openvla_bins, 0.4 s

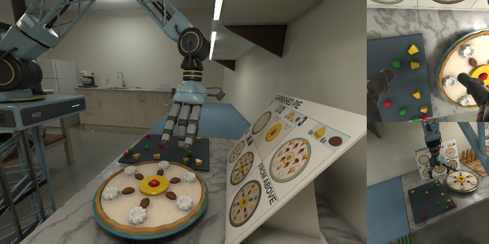R 18 46 541, -6 98 17, -30 15 -94, 117, tips 0 -74 176, 30 121 160, 0 67 178, -30 125 157. Camera 305, 3 -97 -25

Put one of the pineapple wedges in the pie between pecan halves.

140 115 178 133 96 120 149 128 136 128 128 128 128 128 117 128 128 128 128
